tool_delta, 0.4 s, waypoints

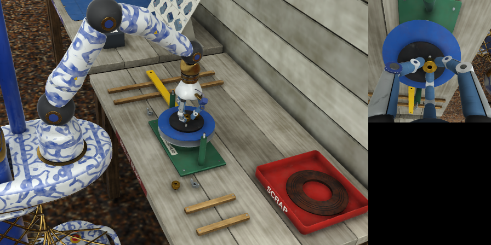R 64 907 1230, 0 100 -1, -100 0 -5, 22, tips 0 -19 146, 17 9 146, -16 10 147. Base. Camera 1063, 4 61 79, 100 -6 0

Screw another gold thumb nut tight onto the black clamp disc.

R500500515500500501486t500513494i485491492m516490491 B501501500
